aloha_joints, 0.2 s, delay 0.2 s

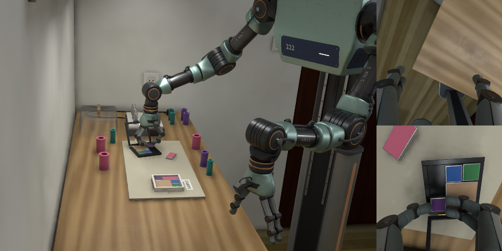R joints -5 44 66 48 -69 -8, 351 -567 27, 0 0 -100, 99 -17 0, 21, tips 0 -21 130, 12 17 131, -12 17 131. L joints 24 0 77 0 -101 90, 544 237 144, 0 0 -100, 0 -100 0, 126, tips 0 75 145, 12 -74 147, -12 -74 147. Torso joints 879. Base. Camera 1273 877 717, -58 -75 -33, -80 59 7
[0.416, 0.001, 1.350, 0.000, -1.766, 1.573, 1.00, 0.000, 0.075, 0.145, 0.012, -0.074, 0.147, -0.012, -0.074, 0.147, -0.080, 0.763, 1.156, 0.834, -1.197, -0.135, 0.17, 0.000, -0.021, 0.130, 0.012, 0.017, 0.131, -0.012, 0.017, 0.131, 0.879, 0.000, 0.000, 0.000]

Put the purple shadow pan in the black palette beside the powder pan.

[0.416, 0.001, 1.350, 0.000, -1.766, 1.573, 1.00, 0.000, 0.075, 0.145, 0.012, -0.074, 0.147, -0.012, -0.074, 0.147, -0.071, 0.758, 1.137, 0.831, -1.190, -0.148, 0.05, 0.000, -0.018, 0.129, 0.012, 0.014, 0.130, -0.012, 0.014, 0.130, 0.879, 0.000, 0.000, 0.000]
